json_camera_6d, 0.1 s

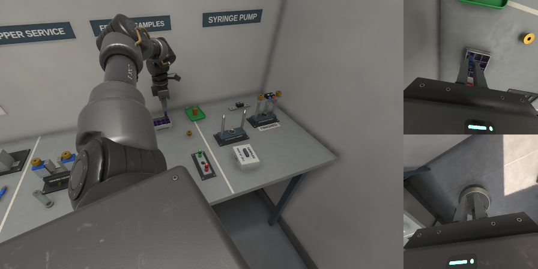R 500 322 183, 0 74 67, 15 66 -73, 16. L -182 -132 899, 0 74 67, 35 63 -70, 13. Base. Head 60 42. Camera 594, 0 -74 -67
{"right": {"position": [0.500, 0.322, 0.183], "rotation": [0.988, -0.104, 0.111, 0.152, 0.663, -0.733], "gripper": 0.016}, "left": {"position": [-0.182, -0.132, 0.899], "rotation": [0.937, -0.232, 0.259, 0.348, 0.627, -0.697], "gripper": 0.013}, "base": [0.000, 0.000, 0.000], "head": [1.046, 0.734]}

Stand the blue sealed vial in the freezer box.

{"right": {"position": [0.500, 0.322, 0.182], "rotation": [0.988, -0.104, 0.111, 0.152, 0.663, -0.733], "gripper": 0.016}, "left": {"position": [-0.181, -0.128, 0.905], "rotation": [0.937, -0.232, 0.260, 0.348, 0.628, -0.696], "gripper": 0.009}, "base": [0.000, 0.000, 0.000], "head": [1.045, 0.734]}
